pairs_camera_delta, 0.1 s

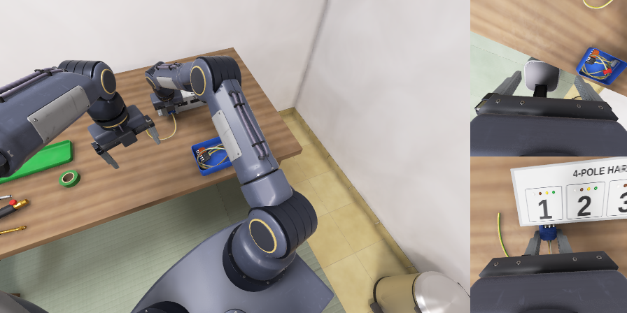R -266 -188 912, -10 33 94, 93 -31 21, 32. L -263 -14 575, 0 54 84, 76 -54 35, 110. Base. Head -40 57. Camera 1530, 0 -54 -84

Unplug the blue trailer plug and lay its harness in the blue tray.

R: position x=+15 y=+32 z=-24 rotation rx=-1.8 ry=+0.8 rz=-0.5 grip=-16 | L: position x=+2 y=+2 z=-4 rotation rx=+0.2 ry=-0.1 rz=+0.1 | base forward=-1 left=+0 turn_left=+0.0
